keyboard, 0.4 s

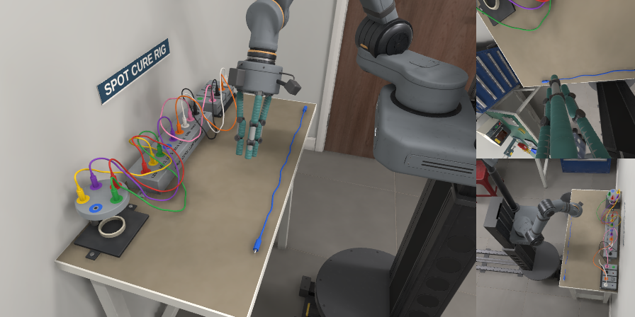R 15 478 656, -15 90 -40, -12 38 91, 24. Base. Camera 632, -1 61 80, 100 1 0

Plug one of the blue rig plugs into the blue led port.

> d27 f57 s66 k15 e13 l6
